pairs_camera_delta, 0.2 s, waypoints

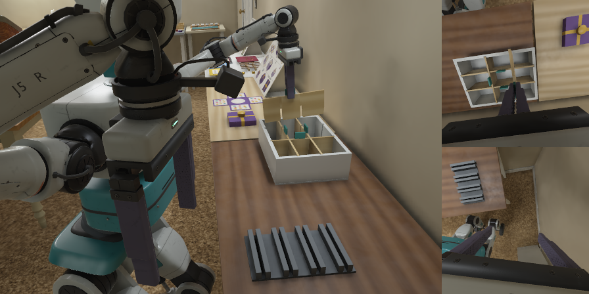R -65 109 428, 5 89 45, -23 45 -86, 128. L 243 -184 1172, 14 88 45, -7 -45 89, 5. Base. Camera 592, -5 -89 -45

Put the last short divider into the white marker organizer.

R: position x=+0 y=+0 z=+0 | L: position x=+1 y=+7 z=+3 rotation rx=+0.0 ry=+0.2 rz=+0.1 grip=-5 | base forward=+0 left=+0 turn_left=+0.0
